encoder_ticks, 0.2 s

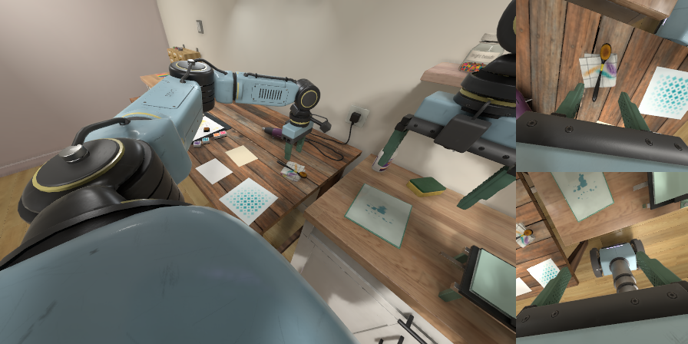R joints 106 -1 -85 76 105 -98 79, 415 76 288, 0 0 -100, 0 -100 0, 110. L joints 95 62 -103 88 91 -82 -55, 475 413 111, 0 2 -100, -99 -15 -1, 58. Torso joints 215. Camera 69 68 492, 42 60 -68, 82 -58 0
3255,2041,1082,2915,3239,928,2942,110,3129,2753,876,3052,3089,1116,1420,58,215

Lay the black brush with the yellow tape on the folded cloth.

3255,2041,1082,2915,3238,929,2942,110,3183,2769,874,3077,3108,1067,1425,58,215
